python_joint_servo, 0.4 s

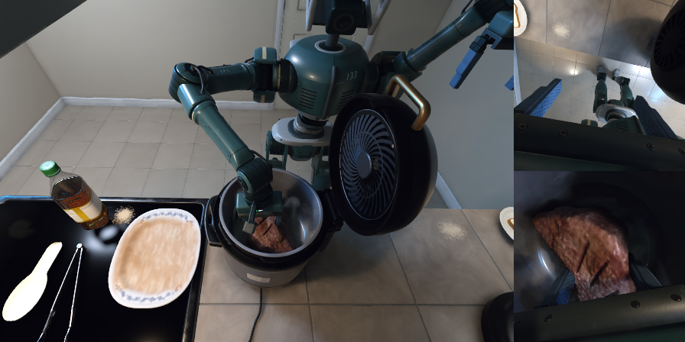R joints 115 39 -123 87 -63 70 38, 520 -215 1074, 0 13 -99, 0 -99 -13, 73. L joints 164 27 -136 73 -33 110 -150, 386 229 1435, 0 0 -100, 0 -100 0, 110. Torso joints 480. Camera 855 -252 1684, -65 3 -76, 0 100 3
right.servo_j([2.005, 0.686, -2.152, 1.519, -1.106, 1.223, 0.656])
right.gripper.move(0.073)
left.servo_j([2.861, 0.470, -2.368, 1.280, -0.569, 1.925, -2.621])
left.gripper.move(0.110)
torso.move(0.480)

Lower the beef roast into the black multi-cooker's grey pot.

right.servo_j([2.001, 0.678, -2.161, 1.530, -1.122, 1.216, 0.667])
right.gripper.move(0.110)
left.servo_j([2.861, 0.470, -2.368, 1.278, -0.568, 1.927, -2.621])
